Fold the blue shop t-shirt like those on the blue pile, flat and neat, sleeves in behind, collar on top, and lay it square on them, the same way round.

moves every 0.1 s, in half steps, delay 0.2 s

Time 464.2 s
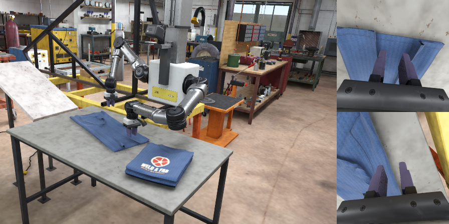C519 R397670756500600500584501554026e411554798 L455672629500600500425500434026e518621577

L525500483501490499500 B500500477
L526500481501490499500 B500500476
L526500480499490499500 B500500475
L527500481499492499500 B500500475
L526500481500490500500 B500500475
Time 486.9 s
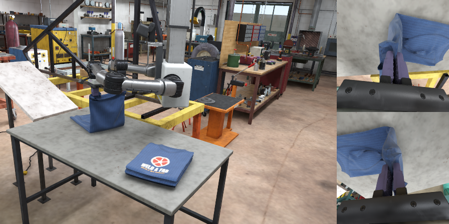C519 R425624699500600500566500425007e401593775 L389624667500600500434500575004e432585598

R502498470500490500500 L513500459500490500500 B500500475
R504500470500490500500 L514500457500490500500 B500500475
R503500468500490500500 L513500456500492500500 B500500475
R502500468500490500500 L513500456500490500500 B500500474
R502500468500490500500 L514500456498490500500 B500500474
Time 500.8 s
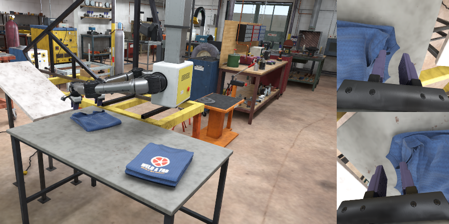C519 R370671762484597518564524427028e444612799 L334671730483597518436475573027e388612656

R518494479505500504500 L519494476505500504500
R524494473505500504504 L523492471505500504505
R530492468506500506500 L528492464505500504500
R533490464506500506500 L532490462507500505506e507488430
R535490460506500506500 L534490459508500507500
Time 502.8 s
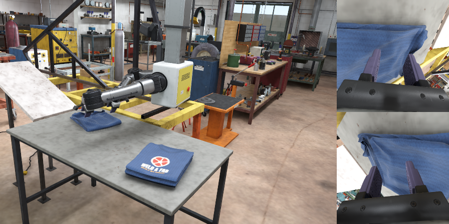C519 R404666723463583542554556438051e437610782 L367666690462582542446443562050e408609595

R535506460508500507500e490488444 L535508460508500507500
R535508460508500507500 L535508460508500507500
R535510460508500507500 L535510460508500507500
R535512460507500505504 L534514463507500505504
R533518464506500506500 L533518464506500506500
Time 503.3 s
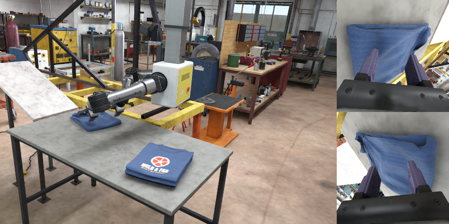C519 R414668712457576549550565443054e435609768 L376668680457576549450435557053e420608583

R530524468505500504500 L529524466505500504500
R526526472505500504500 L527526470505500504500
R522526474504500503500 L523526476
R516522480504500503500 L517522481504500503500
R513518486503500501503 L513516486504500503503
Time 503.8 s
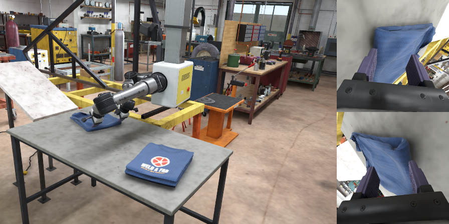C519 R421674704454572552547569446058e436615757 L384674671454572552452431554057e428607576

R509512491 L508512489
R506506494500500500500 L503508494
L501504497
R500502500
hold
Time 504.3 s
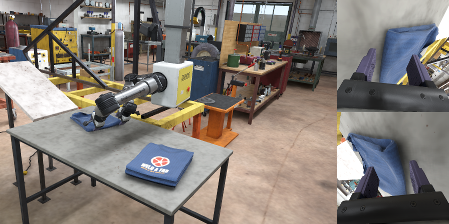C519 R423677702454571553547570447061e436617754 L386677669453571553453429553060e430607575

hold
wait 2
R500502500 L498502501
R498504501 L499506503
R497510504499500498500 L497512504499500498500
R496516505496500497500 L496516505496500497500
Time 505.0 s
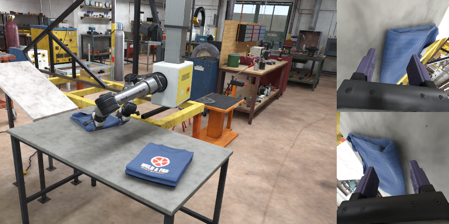C519 R423678702454571553547570447061e436617754 L386678669453571553453429553060e430608575

R493520508496500497500 L494518506495500496500
R491520509496500497500 L493518508495500496500
R491516509495500496500 L491518509495500496500
R491514509495500496500 L492516511495500496500
R490512510495500496500 L490512510495500496500
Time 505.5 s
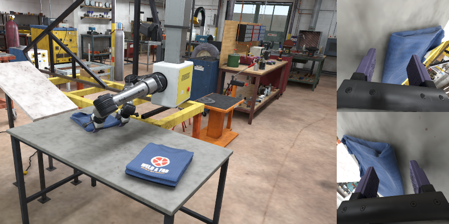C519 R422682703456574551549567444061e437619757 L384682671456574550451433556060e426610578

R491510512495500496500 L490508510496500497500
R491508512 L489506513496500497500
R489506513496500497500 L487506514496500497500
R485506515e497492515 L485506515e482502517
R481504519 L483504519500500500500
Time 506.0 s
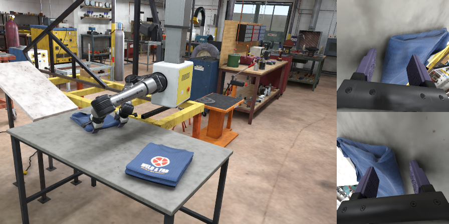C519 R420684706458578547551563442060e437620761 L382684673458578547449437558061e422612581

R478504526501500502500 L478504523
R475504530 L479504525501500502500
R480504527501502502500 L480504522501500502500
R483504523 L484504520
R484504520503500501500 L485504518
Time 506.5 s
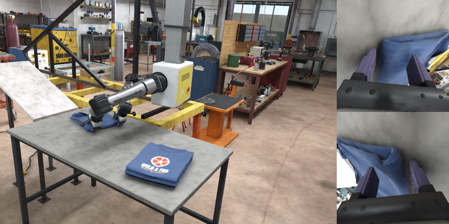C519 R417684709460579546552561440061e436618765 L379684676460579546448439560061e419613585

R482504521 L485504519
R484504520 L487504518
R487504518 L490504515
hold
R492504514504502503493 L492504511504498503493
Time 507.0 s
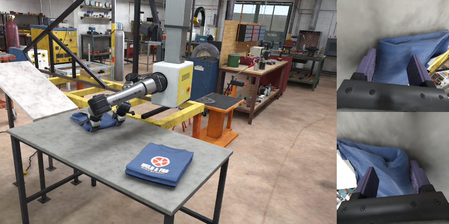C519 R415685711460580545553560440061e436618767 L378684678460580545448440560061e417613586

hold
L492504511502500504500
hold
R500500500501500502492 L500502500503500501494
R503502496 L504502495
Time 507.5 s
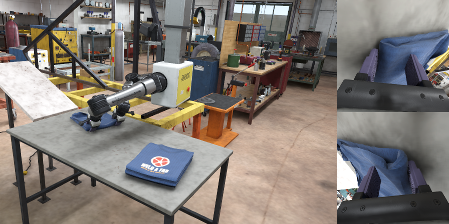C519 R414685713460579546552561440054e437618767 L377685680459579546448439560054e416614587

R504504495501500502495 L502504495500500500494
R504504495 L503504496
R504504495500500500494 L504504495500500500493
R504504495 L504504495
R504506495500500500494 L504504495500500500494
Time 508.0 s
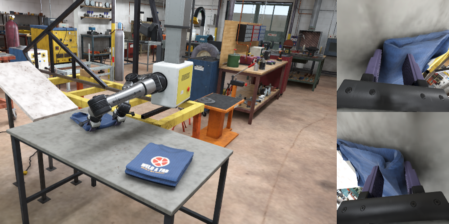C519 R415686711459579546552562441035e437619766 L378686678460579546448439560035e417614586

R504504495 L504504495
R503504496500500500493 L504504495500500500494
R503504496 L503506496
R504504495500500500495 L503506496500500500494
R504504495 L504504495
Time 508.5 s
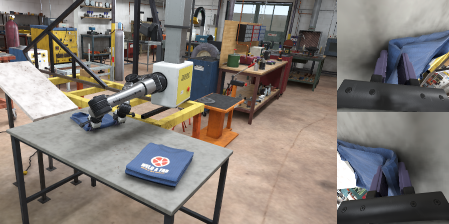C519 R415687710459579546552562441022e437620765 L379687677460579546448439559023e418614586

R504506495500500500491 L504504495500500500491
R504506495500500500491 L504506495500500500491
R506506494500500500494 L503508494500500500495
R506506494499500498494 L505508493500498500495
R506506494499500498494 L505508493499498498495
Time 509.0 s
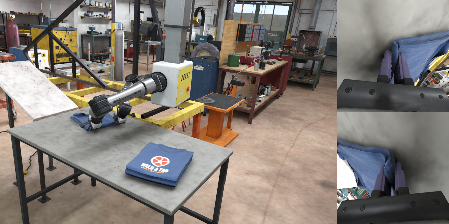C519 R416688709459578547552562441011e437621764 L379688676459578547449438559010e419614585

hold
L504506495497500499500
R505506497
hold
hold
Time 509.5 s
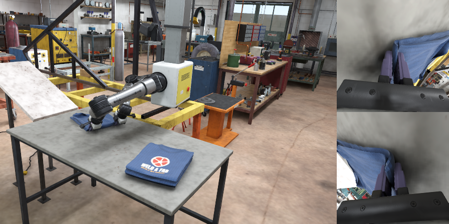C519 R416688709459578547552562441010e437621763 L380688676459578547449438559008e419614584

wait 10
R504504498
R504502498 L504504498
R504498500 L504500498
R503494501 L502494499
R501488502496500497500 L500488500498500496500
R499482503 L497482504
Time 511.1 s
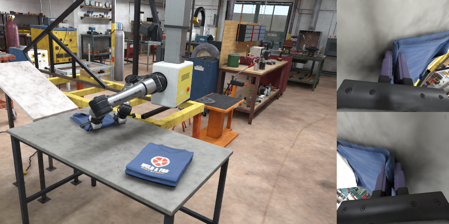C519 R416687709459578547552562441009e437620763 L380687676459578546449438559008e419614584

R497476504 L496476505
R496470505499500498500 L494470506497500499500
R494466506498500496500e494472510 L493464508496500497500
R493462508 L491460509
R490456510497500499500 L491456512499500498500
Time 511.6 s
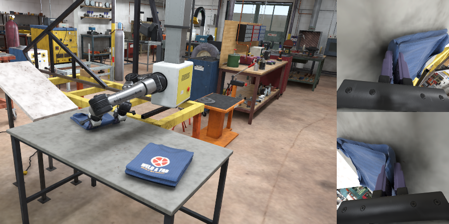C519 R416681710460580545553560440009e436616766 L379681677460580545448440560007e419611584

R490454510496500497500 L489454513496500497500
R489452513 L487452514
R485450515499500498500 L485450515499500498500
R485450515496500497500 L484450516498500496500
R484450516 L484450516
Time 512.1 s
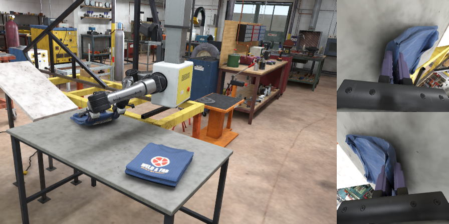C519 R413669713462582543554558439009e435608772 L376669680462582543446442562007e417607585

R485450518499500498500e499452519 L484450516497500499500
R485450515499500498500e498434513 L485450515497500499500
R487450514496500497500e503442514 L485450515496500497500e485480510
R487450514e504458520 L487450514e486480512
R489448513498502496500e504450516 L491446512497500499500e489478508
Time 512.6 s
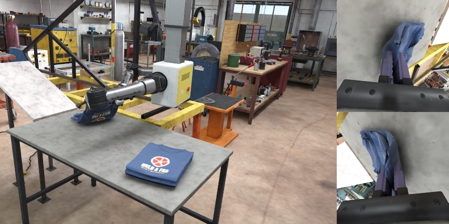C519 R409656717463583541555555438009e435596777 L372656684464583541445445563007e413604589

R493450513498502496500e506442511 L494450510496498497500
R496446509e508444514 L496448509
R498446508496500497500 L497446511499500498500
R499446507 L498446508498502496500
R498446508498500496500e511452512 L498444508
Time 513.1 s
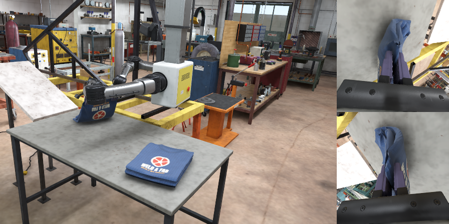C519 R407642720465585540556553436009e437583781 L370642687465585539444447564007e410599591

R498444508e515436506 L498444508497500499500
R498444508499500498500e515444506 L499444507497500499500
R499444507496500497500 L499444507496500497500
R499444507 L499446507
R502446508499500498500 L500448509499500498500
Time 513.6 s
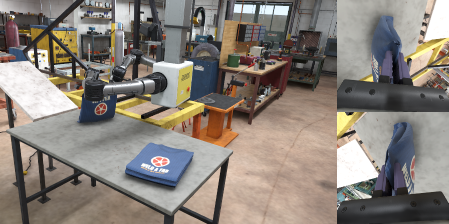C519 R407627722467587538557550435009e440571783 L370627689467587538443450565007e408594594

R502450508499500498500 L502450508499500498500
R502452508496500497500e518456508 L504450507496498497500
R505454509e523446508 L505452509
R507454510499496498500e521454509 L506456511499496498500
R509458509499492498500e518472515 L510460506499494498500
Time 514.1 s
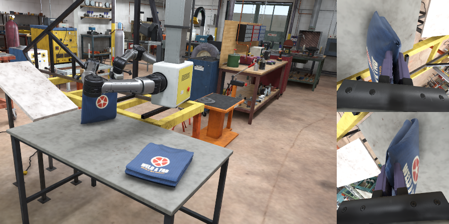C519 R407614724469588535558547434009e444561786 L370614691468588535442453566007e405589598

R514460508499490498500e517478518 L516460505499490498500
R518460508499490498500 L523460505499490498500
R523460508499490498500 L531460503499490498500
R527462508499490498500 L537462500497490499500
R533464510499490498500 L543462499497488499500
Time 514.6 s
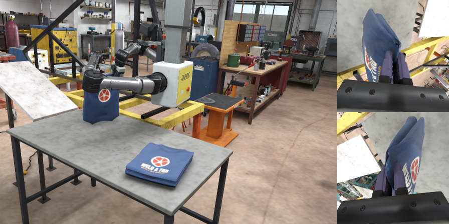C519 R411603726467589532563546438009e449555790 L375603693467589532437454562007e404584601

R535464510498490496500 L549464498499488498500e504470503
R539466508498488496500 L555466497499490498500
R541466509499488498500e533464519 L557466496499490498500
R546468509499490498500e542450518 L562468496499490498500
R547468511499490498500e539458517 L566468496499490498500
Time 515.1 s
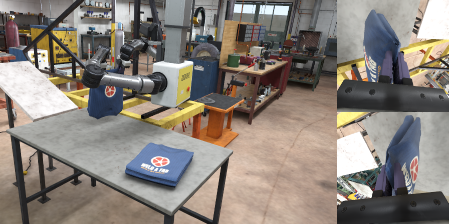C519 R420593728466590528570544444009e455548796 L387593692465589528430455556007e404577602

R546472509499490498500 L563472495499490498500
R543476508499492498500 L559476495498490496500
R540478506499492498500 L554480495499492498500
R535482506499492498500 L550482496499494498500
R532486505499494498500 L543486495499494498500
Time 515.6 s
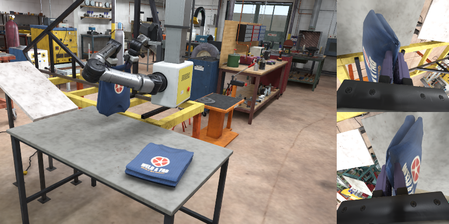C519 R432586731464590524575543449009e463541801 L404586691464590524425457550007e405569604

R528488505500496500500 L537488496
R523490504502496499500 L530492497499496498500
R515492503501496497500 L524492498
R511496503 L515494499500498500500
R507498501500498500500 L509496500500498500500
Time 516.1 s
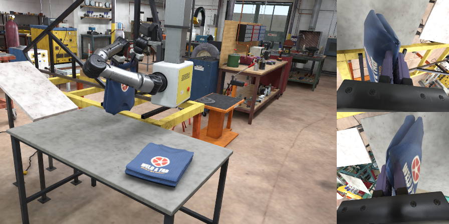C519 R440582732464591522577543453008e466540803 L414583690464591522422458547007e406565606

R504498500 L504498500
hold
L500500500
hold
hold
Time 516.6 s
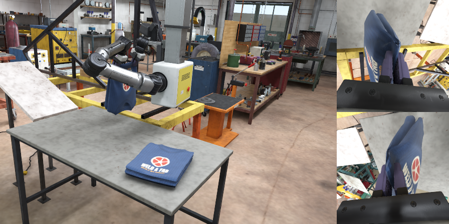C519 R441582732464591522578542454008e466539803 L416582690463591521422458546007e406564606

hold
hold
hold
hold
hold
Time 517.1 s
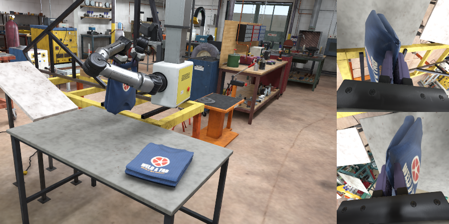C519 R441582732464591522578542454008e466539803 L416582690463591521422458546007e406564606

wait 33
B500500502
B500500507
B500500513
B500500520
B500500527
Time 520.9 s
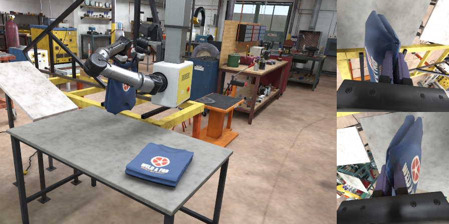C519 R440582731463591521579542455008e464539803 L416582688463591521421458545007e408564604

B500500534
B500500539
B500500545
B500500551
B500500557
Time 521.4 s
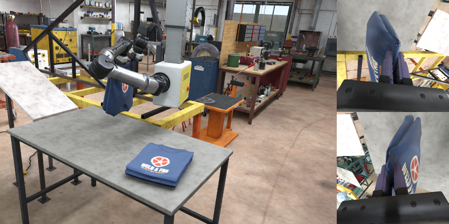C519 R437582721461591516584542466008e452539795 L419582676461591516416458534007e421564592

B500500561
B500500565
B500500570
B500500574
B500500577
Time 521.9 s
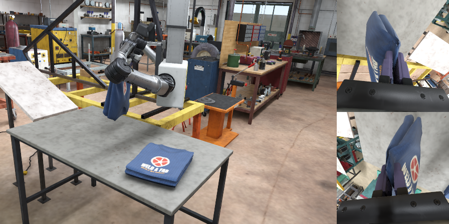C519 R435582704458591507590542486008e433539779 L427582655458591506411458514007e449564574

B500500580
B500500583
B500500585
B500500587
B500500588
